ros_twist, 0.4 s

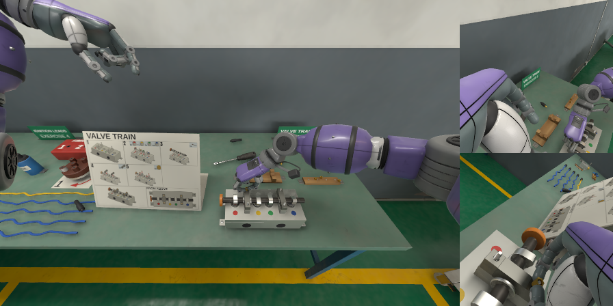R 432 -58 107, -1 3 -100, -9 100 3, 0, tips 17 36 106, 20 55 108, 7 45 63, -10 43 56. L 461 224 488, -40 -49 -77, -77 64 0, 25, tips 15 -19 125, 15 -75 125, 6 -43 74, -10 -40 66. Base. Head 0 42. Camera 116 0 576, 74 0 -67, 0 -100 0

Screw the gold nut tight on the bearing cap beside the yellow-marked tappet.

right_twist: {linear: {x: 0.001, y: -0.002, z: 0.001}, angular: {x: 0.02, y: 0.01, z: -0.92}}
right_gripper: {position: 0.000}
right_thumb: {thumb_x: 0.000, thumb_y: 0.000, thumb_z: 0.000}
right_index: {index_x: 0.000, index_y: 0.000, index_z: 0.000}
right_middle: {middle_x: 0.000, middle_y: 0.000, middle_z: 0.000}
right_ring: {ring_x: 0.000, ring_y: 0.000, ring_z: 0.000}
left_twist: {linear: {x: 0.000, y: 0.000, z: 0.000}, angular: {x: 0.00, y: 0.00, z: 0.00}}
left_gripper: {position: 0.025}
left_thumb: {thumb_x: 0.000, thumb_y: 0.000, thumb_z: 0.000}
left_index: {index_x: 0.000, index_y: 0.000, index_z: 0.000}
left_middle: {middle_x: 0.000, middle_y: 0.000, middle_z: 0.000}
left_ring: {ring_x: 0.000, ring_y: 0.000, ring_z: 0.000}
cmd_vel: {linear: {x: 0.000, y: 0.000}, angular: {z: 0.000}}
head: {pan: 0.00, tilt: 0.00}
